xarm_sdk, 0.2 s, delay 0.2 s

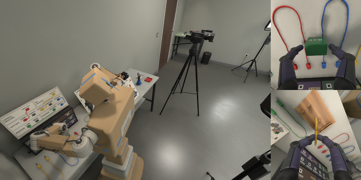R 318 -166 1056, 0 0 -100, -60 80 0, 0, tips 0 -7 145, 0 7 146. L 362 150 903, 0 0 -100, 30 95 0, 73, tips 0 45 146, 0 -45 147. Base. Camera -354 522 2033, 24 -74 -63, -95 -30 0
right.set_servo_cartesian([317.8, -165.7, 1056.0, 179.9, 0.2, -143.0])
right.set_gripper_position(0)
right.move_thumb(0.0, -7.0, 144.9)
right.move_index(0.0, 7.3, 145.9)
left.set_servo_cartesian([362.5, 149.5, 903.5, 180.0, 0.1, 162.4])
left.set_gripper_position(495)
left.move_thumb(0.0, 45.2, 146.0)
left.move_index(0.0, -44.8, 147.0)
base.move(0.0, 0.0, 0.0)

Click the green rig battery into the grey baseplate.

right.set_servo_cartesian([317.9, -165.3, 1056.7, 179.9, 0.2, -143.0])
right.move_thumb(0.0, 22.5, 123.9)
right.move_index(0.0, -35.3, 110.6)
left.set_servo_cartesian([363.1, 152.3, 902.7, 180.0, 0.1, 162.4])
left.set_gripper_position(498)
left.move_thumb(0.0, 45.0, 145.8)
left.move_index(0.0, -44.7, 146.7)
